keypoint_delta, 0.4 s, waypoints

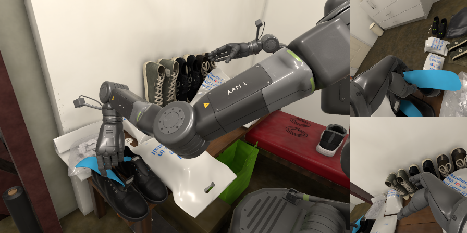R 208 227 969, -78 45 -44, -49 0 87, 96, tips 15 -12 123, 21 106 124, 4 106 125, -13 107 122, -28 104 102. L -189 461 500, -5 100 5, -7 -5 100, 29, tips 18 -17 124, 15 -79 124, 7 -43 74, -10 -40 66, -22 -40 58. Camera 558, 2 49 87, 100 -5 0

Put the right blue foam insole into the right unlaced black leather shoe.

R500500500 L497468505503501513498499474t498516501i500486502m500500501r500500500l501501502
